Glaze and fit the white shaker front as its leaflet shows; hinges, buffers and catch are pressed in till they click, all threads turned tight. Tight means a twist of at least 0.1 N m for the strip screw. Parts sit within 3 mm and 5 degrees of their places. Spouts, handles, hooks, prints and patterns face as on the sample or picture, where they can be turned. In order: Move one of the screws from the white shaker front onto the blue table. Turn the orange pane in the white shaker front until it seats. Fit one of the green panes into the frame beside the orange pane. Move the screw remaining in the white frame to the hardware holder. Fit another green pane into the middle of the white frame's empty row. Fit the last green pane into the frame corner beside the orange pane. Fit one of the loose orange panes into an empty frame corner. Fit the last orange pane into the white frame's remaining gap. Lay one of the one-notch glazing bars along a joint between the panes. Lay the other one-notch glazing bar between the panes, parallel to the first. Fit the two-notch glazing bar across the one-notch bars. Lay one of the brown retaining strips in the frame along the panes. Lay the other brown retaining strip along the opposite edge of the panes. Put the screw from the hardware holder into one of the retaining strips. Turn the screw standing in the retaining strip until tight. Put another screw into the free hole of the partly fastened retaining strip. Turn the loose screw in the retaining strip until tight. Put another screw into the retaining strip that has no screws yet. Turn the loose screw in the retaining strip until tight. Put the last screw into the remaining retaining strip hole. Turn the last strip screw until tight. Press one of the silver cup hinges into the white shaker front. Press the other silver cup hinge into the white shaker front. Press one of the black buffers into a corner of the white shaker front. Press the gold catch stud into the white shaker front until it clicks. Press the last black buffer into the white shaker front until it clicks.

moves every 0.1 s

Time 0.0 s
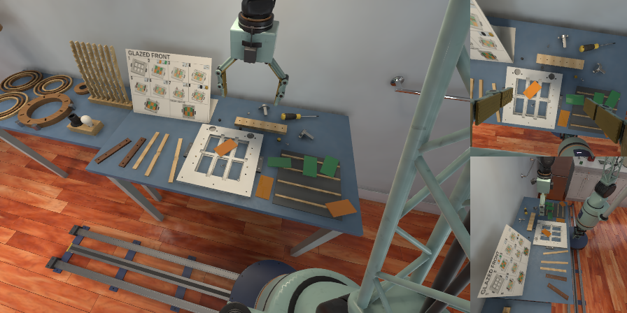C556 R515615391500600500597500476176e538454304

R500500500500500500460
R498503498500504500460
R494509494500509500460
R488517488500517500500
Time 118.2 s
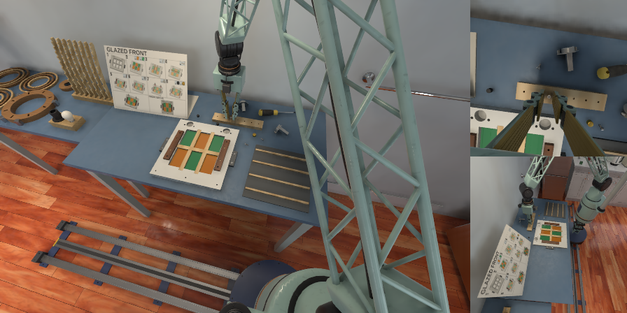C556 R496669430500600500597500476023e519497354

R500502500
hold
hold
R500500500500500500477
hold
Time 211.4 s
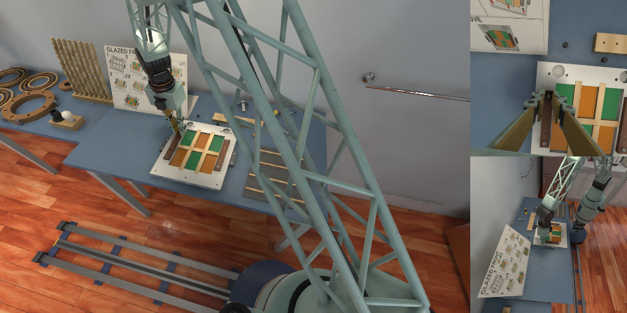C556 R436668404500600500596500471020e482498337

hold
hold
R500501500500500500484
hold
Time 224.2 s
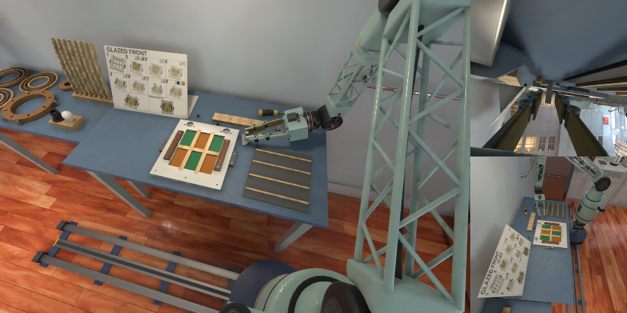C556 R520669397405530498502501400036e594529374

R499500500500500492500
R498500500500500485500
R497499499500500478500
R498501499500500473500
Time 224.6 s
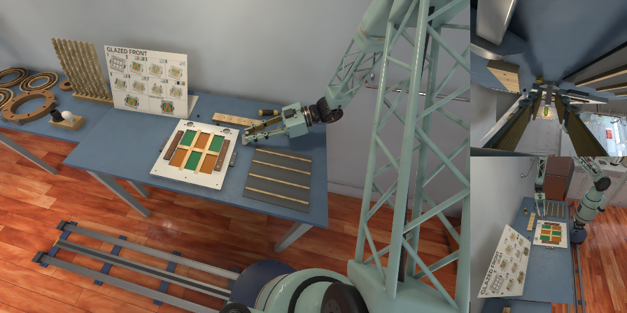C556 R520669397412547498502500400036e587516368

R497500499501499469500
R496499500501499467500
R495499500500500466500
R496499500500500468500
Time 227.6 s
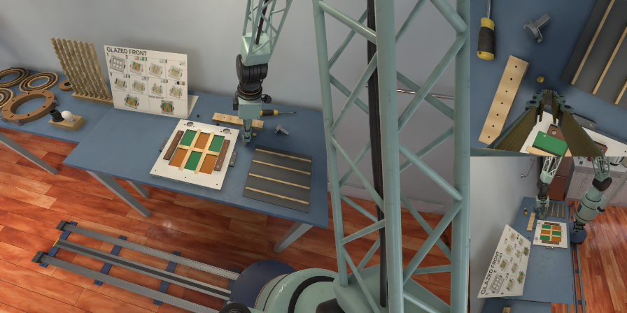C556 R515672397500600500502500400015e528483343

R500483500500499500500
R496474501500493500500
R491470504500485500500
R485477508499477500500
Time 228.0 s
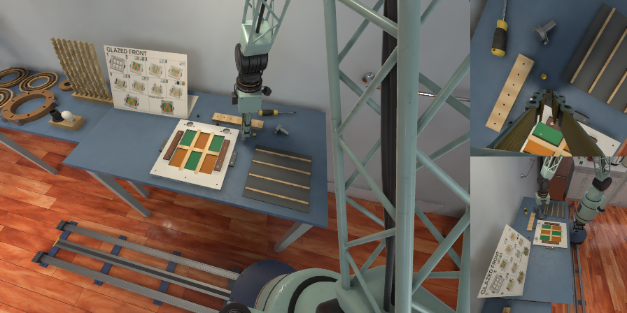C556 R514664397500600501510501400015e529477337

R480490510499470500500
R478500511500466500500
R478501511501465500500
R478500511501465501500
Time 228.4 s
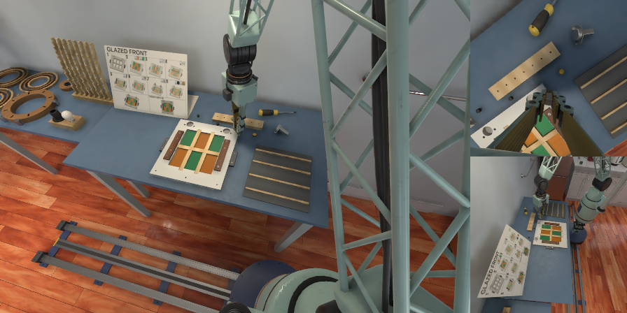C556 R504659402501600500559500419015e524478337

R478501511500465501500
R479501511500467501500
R479500510501469501500
R483502508501474501500
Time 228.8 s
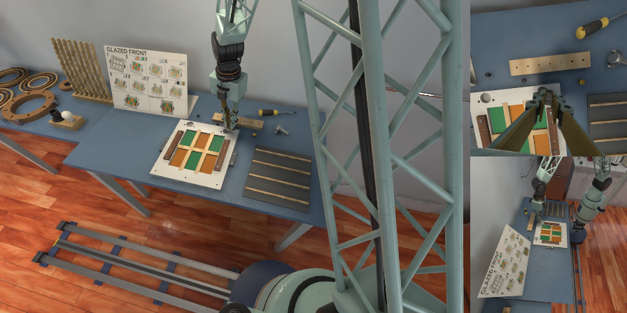C556 R495660407500600500591500458015e519482339

R488507506501481500500
R494512504500489501500
R497515501500496501500
R500511500
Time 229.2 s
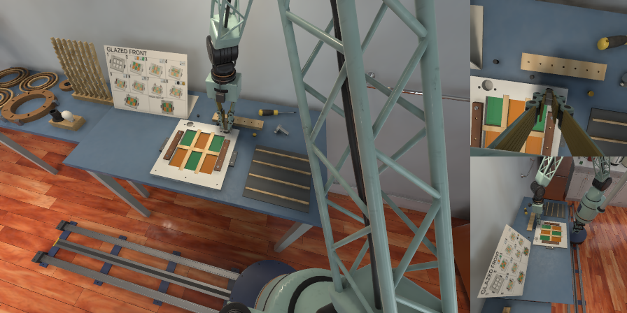C556 R491664408500600500597500476015e516486342

R500505499
hold
R500500500
hold
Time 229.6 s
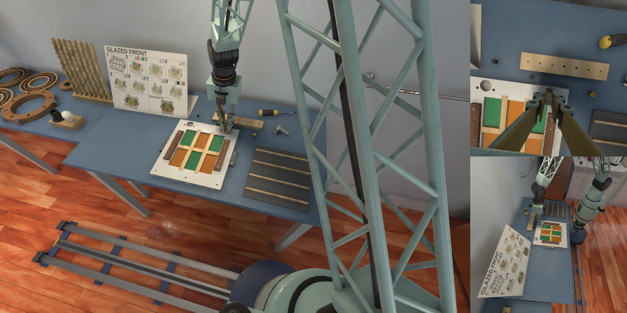C556 R492666408500600500597501476015e516486343

hold
R500502501
R500505501
R500507501
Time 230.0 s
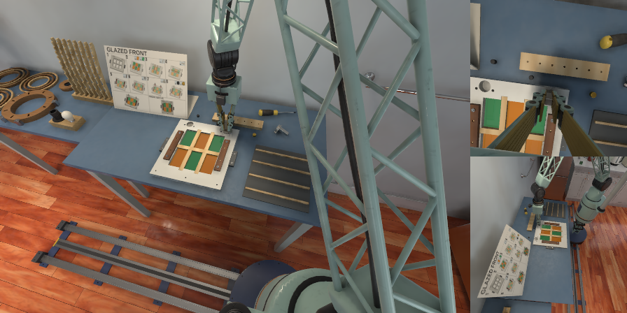C556 R492667409500600500597500476015e516487343

R500506500
R500505500
R500505500
hold
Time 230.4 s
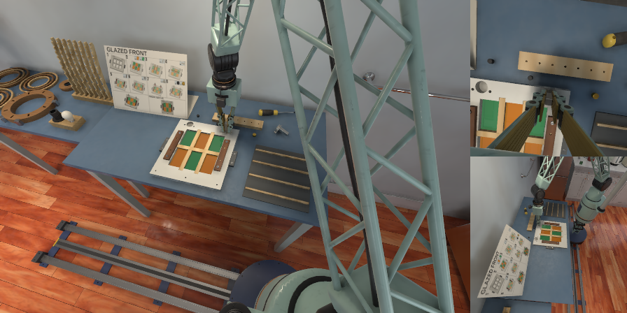C556 R492669409500600500597500476015e515489345

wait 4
R500501500
hold
hold
R500504500
R500507500
R500510501
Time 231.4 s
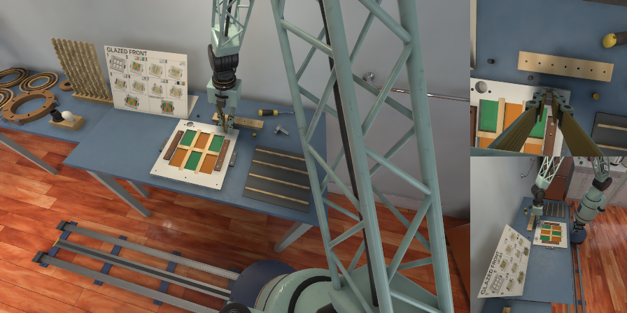C556 R491670409500600500597500476015e515489345

R500513500
R500516500
R500518500
R500518501
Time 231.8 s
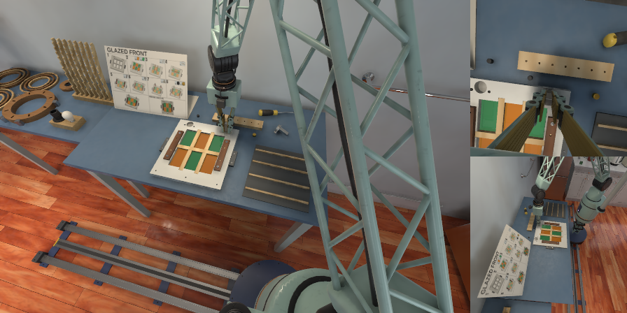C556 R491670409500600500597500476015e515489346

hold
R500514501
R500509501
R500508501
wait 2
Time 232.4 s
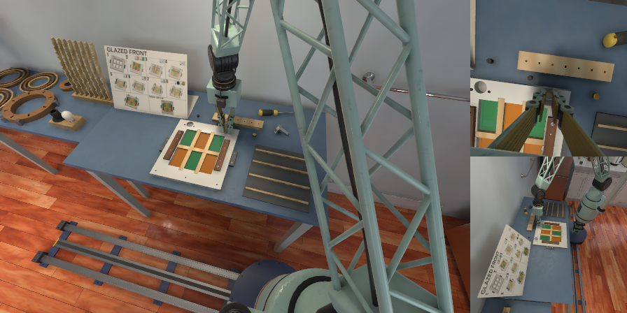C556 R491670409500600500597500476015e515489345

R500508501500500500510
R500508501500500500505
hold
hold
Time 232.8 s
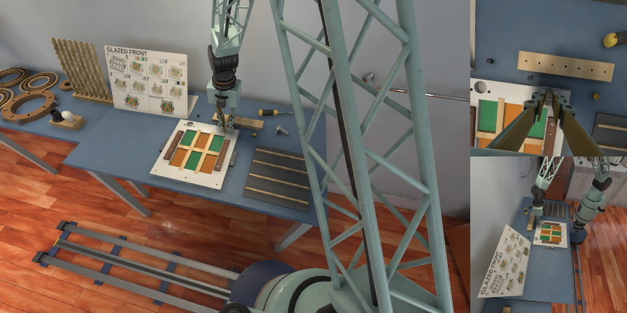C556 R491670409500600500597500476019e515489345

hold
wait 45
R500506501
R500503501
R500501501
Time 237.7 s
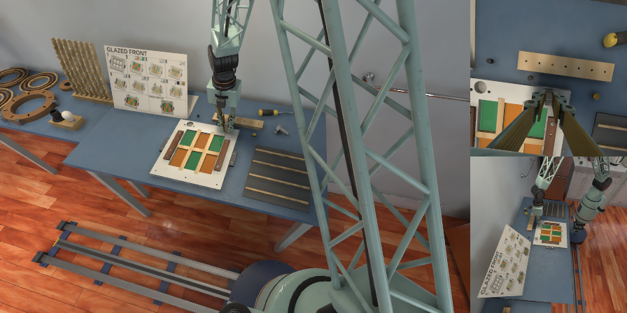C556 R491670409500600500597500476019e515489345

R500500501
R500500500
hold
hold
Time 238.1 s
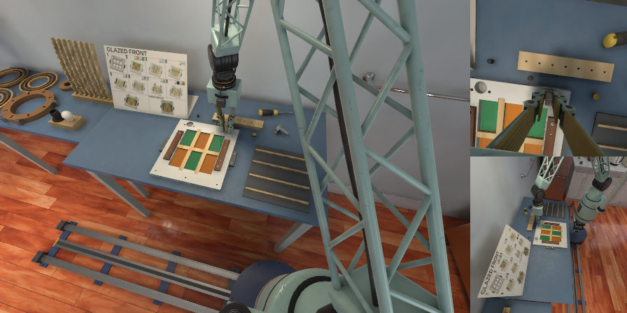C556 R491670409500600500597500476020e515489345

hold
R500500500500499500493
hold
R500500500500500500500
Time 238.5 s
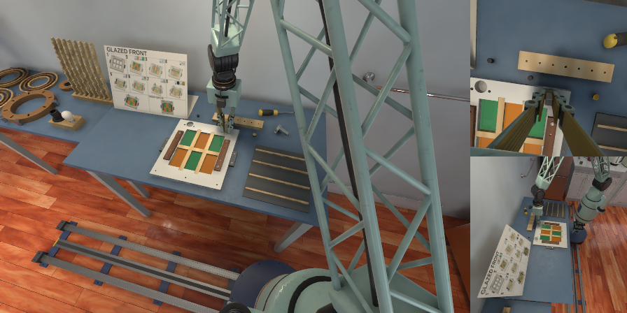C556 R491670409500600500597500477018e515489345

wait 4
R500499500
hold
hold
hold
R500499500500500500516
hold
hold
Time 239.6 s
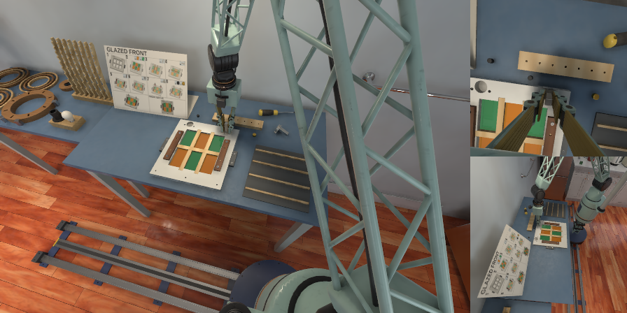C556 R492670409500600500597500476021e515489345

R500499500
hold
hold
R500495500
R500486500
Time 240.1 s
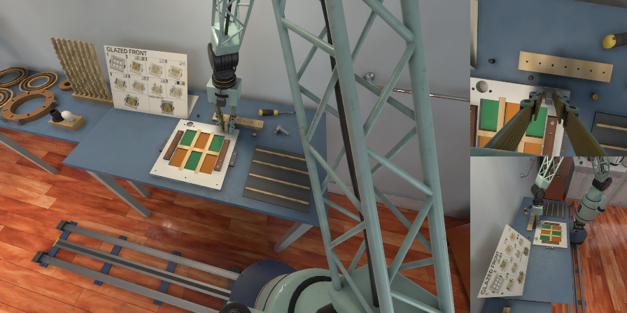C556 R492668409500600500597500476032e515488344

R502472500499502500500
R507460500498505501500
R517463499494513502500
R530479499489523504500
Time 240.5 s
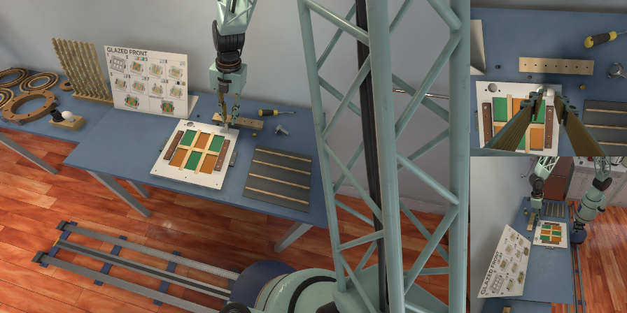C556 R495654409498600497594501467032e521480339

R539495500486529507500
R542500499485531510500
R542499499487532511500
R541501500488532512500
